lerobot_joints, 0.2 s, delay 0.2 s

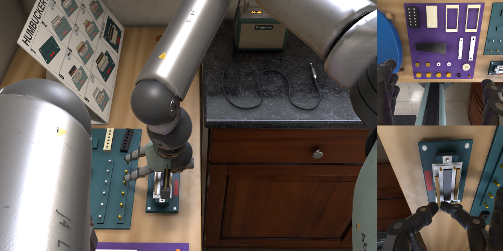R joints 105 53 -128 127 -79 -18 156, 408 -355 44, 8 -30 -95, 99 12 5, 1, tips 0 -11 145, 23 91 139, 0 7 147, -23 92 138. L joints 130 4 -116 97 -62 37 -86, 485 -28 256, 0 0 -100, 0 -100 0, 126, tips 0 76 145, 23 -74 147, 0 -74 147, -23 -74 147. Torso joints 718. Base. Camera 311 150 769, 7 -66 -75, -100 -10 0
{"right_j1.pos": 105.2, "right_j2.pos": 52.8, "right_j3.pos": -127.9, "right_j4.pos": 126.6, "right_j5.pos": -79.1, "right_j6.pos": -17.8, "right_j7.pos": 155.8, "right_grip.pos": 1, "right_thumb_x.pos": 0.0, "right_thumb_y.pos": -11.4, "right_thumb_z.pos": 144.9, "right_index_x.pos": 23.0, "right_index_y.pos": 91.1, "right_index_z.pos": 138.5, "right_middle_x.pos": 0.0, "right_middle_y.pos": 7.2, "right_middle_z.pos": 147.0, "right_ring_x.pos": -23.0, "right_ring_y.pos": 91.8, "right_ring_z.pos": 138.0, "left_j1.pos": 130.1, "left_j2.pos": 3.7, "left_j3.pos": -116.1, "left_j4.pos": 97.4, "left_j5.pos": -61.8, "left_j6.pos": 36.7, "left_j7.pos": -86.3, "left_grip.pos": 100, "left_thumb_x.pos": 0.0, "left_thumb_y.pos": 75.7, "left_thumb_z.pos": 144.9, "left_index_x.pos": 23.0, "left_index_y.pos": -74.1, "left_index_z.pos": 146.5, "left_middle_x.pos": 0.0, "left_middle_y.pos": -74.1, "left_middle_z.pos": 146.5, "left_ring_x.pos": -23.0, "left_ring_y.pos": -74.1, "left_ring_z.pos": 146.5, "t1.pos": 718.0, "forward.pos": 0.0, "left.pos": 0.0, "turn_left.pos": 0.0}

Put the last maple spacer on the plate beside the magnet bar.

{"right_j1.pos": 104.6, "right_j2.pos": 51.5, "right_j3.pos": -127.4, "right_j4.pos": 126.6, "right_j5.pos": -79.1, "right_j6.pos": -17.7, "right_j7.pos": 157.3, "right_grip.pos": 0, "right_thumb_x.pos": 0.0, "right_thumb_y.pos": -8.2, "right_thumb_z.pos": 143.8, "right_index_x.pos": 23.0, "right_index_y.pos": 95.4, "right_index_z.pos": 135.0, "right_middle_x.pos": 0.0, "right_middle_y.pos": 2.0, "right_middle_z.pos": 144.8, "right_ring_x.pos": -23.0, "right_ring_y.pos": 95.8, "right_ring_z.pos": 134.7, "left_j1.pos": 130.1, "left_j2.pos": 3.7, "left_j3.pos": -116.1, "left_j4.pos": 97.4, "left_j5.pos": -61.8, "left_j6.pos": 36.7, "left_j7.pos": -86.3, "left_grip.pos": 100, "left_thumb_x.pos": 0.0, "left_thumb_y.pos": 75.8, "left_thumb_z.pos": 144.9, "left_index_x.pos": 23.0, "left_index_y.pos": -74.1, "left_index_z.pos": 146.5, "left_middle_x.pos": 0.0, "left_middle_y.pos": -74.1, "left_middle_z.pos": 146.5, "left_ring_x.pos": -23.0, "left_ring_y.pos": -74.1, "left_ring_z.pos": 146.5, "t1.pos": 718.0, "forward.pos": -0.1, "left.pos": 0.1, "turn_left.pos": 0.0}
